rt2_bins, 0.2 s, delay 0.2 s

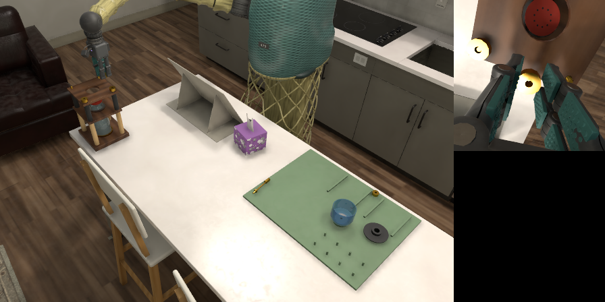R 856 -430 325, -1 1 -100, -17 -99 -1, 25. Base. Camera 1775 904 1250, -60 -43 -67, -59 81 1

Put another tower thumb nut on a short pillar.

0 125 107 123 128 128 128 255 128 128 128
